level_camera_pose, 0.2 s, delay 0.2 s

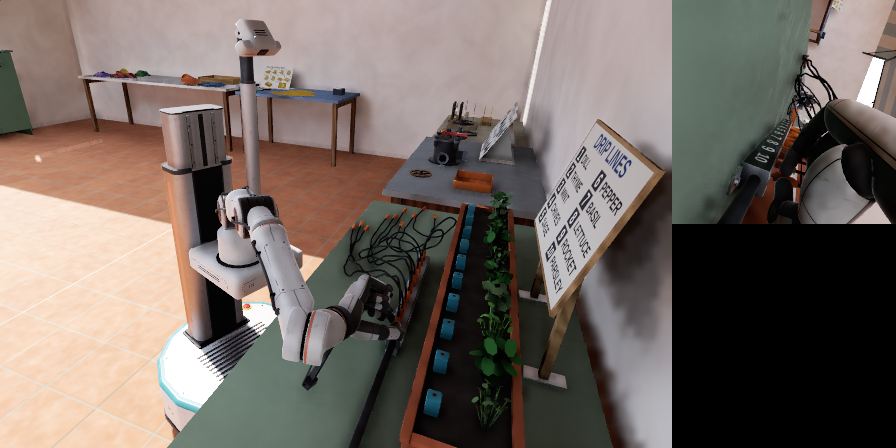R 160 568 702, 90 38 21, -22 -1 98, 0, tips 24 53 154, 26 79 157, 9 64 89, -14 62 79, -31 59 72. Base. Camera 1420, 1 43 90, 100 -3 0
R540642425590538521478499598000t500500500i500500500m500500500r500500500l500500500 B500500500

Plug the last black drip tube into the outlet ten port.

R541644425593537503498498600000t504515492i503486492r499500499l501500500
